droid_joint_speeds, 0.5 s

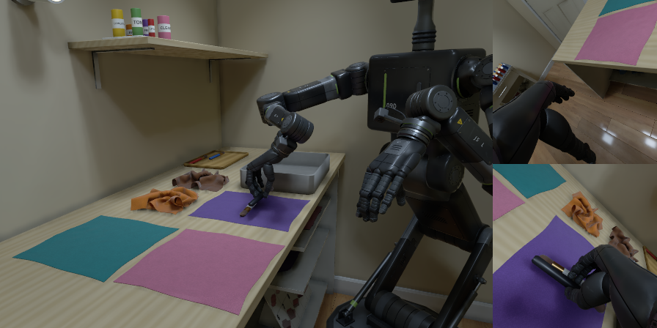R joints 74 29 -88 100 41 -105 119, 497 -158 853, 0 0 -100, 62 -78 0, 12, tips 15 32 125, 21 59 126, 4 59 126, -12 55 121, -28 54 109. L joints 30 30 -13 119 27 -101 25, 474 249 932, 0 0 -100, -100 0 0, 96, tips 15 12 123, 21 -106 124, 4 -106 125, -13 -107 122, -28 -104 102. Torso joints 294. Base. Camera 1060 687 1191, -51 -83 -24, -85 53 -2

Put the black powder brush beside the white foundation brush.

[-0.03, -0.02, -0.01, -0.03, -0.03, 0.02, 0.01, 1.00, 0.000, 0.000, 0.000, 0.000, 0.000, 0.000, 0.000, 0.000, 0.000, 0.000, 0.000, 0.000, 0.000, 0.000, 0.000, 0.00, 0.00, 0.00, 0.00, 0.00, 0.00, 0.00, 0.00, 0.000, 0.000, 0.000, 0.000, 0.000, 0.000, 0.000, 0.000, 0.000, 0.000, 0.000, 0.000, 0.000, 0.000, 0.000, 0.000, 0.000, 0.000, 0.000]
